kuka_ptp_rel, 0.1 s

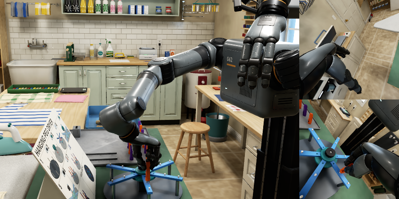R joints 81 7 -77 52 114 -110 -132, 487 55 133, -10 1 -100, -96 -26 9, 1, tips 17 38 123, 24 54 124, 6 58 124, -14 43 56. L joints 69 147 -38 144 108 -79 71, 362 397 481, -1 0 -100, -73 -69 0, 96, tips 17 13 122, 29 -106 123, 6 -107 125, -18 -107 121. Torso joints 804. Base. Camera 808 1005 605, -32 -92 -24, -95 32 2

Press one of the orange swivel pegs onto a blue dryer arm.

R: PTP_REL {A1 -0.13, A2 -0.31, A3 -0.08, A4 -0.54, A5 -0.21, A6 0.04, A7 -0.33}
R: GRIP(0.0)
L: PTP_REL {A1 -0.10, A2 -0.13, A3 0.08, A4 -0.03, A5 -0.06, A6 -0.04, A7 0.10}
